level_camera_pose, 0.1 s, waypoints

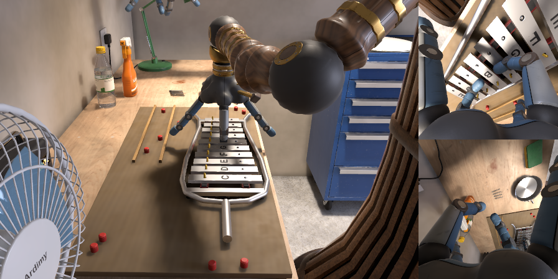R -172 190 1504, 0 100 0, 53 0 -85, 23, tips 0 -21 179, 146 0 158, 0 21 179, -144 0 159. L 40 453 945, 1 100 2, -1 2 -100, 36, tips 0 28 162, 136 0 166, 0 -27 163, -139 0 163. Base. Camera 499, 0 44 90, 100 0 0
R457547626500600500553500415023t500500500i500500500m500500500r500500500 L510613486501600502499502400036t500500500i500500500m500500500r500500500 B500500500

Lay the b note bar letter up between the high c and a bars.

R457550621500600500553500415023m500500501r498500498 L510611486i505500496r494500495
